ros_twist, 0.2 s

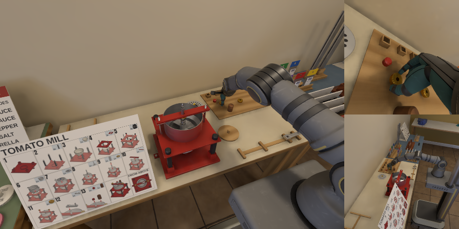R 665 -95 807, -1 0 -100, 87 -50 -1, 19, tips 13 17 105, 13 60 105, 5 37 62. Base. Camera 41 370 1409, 71 -18 -68, -30 -95 -6

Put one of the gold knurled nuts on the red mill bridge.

twist: {linear: {x: 0.000, y: -0.001, z: -0.002}, angular: {x: 0.00, y: -0.02, z: 0.00}}
gripper: {position: 0.013}
thumb: {thumb_x: 0.000, thumb_y: 0.011, thumb_z: 0.000}
index: {index_x: 0.000, index_y: -0.014, index_z: 0.000}
middle: {middle_x: 0.000, middle_y: 0.000, middle_z: 0.000}
cmd_vel: {linear: {x: 0.000, y: 0.000}, angular: {z: 0.00}}
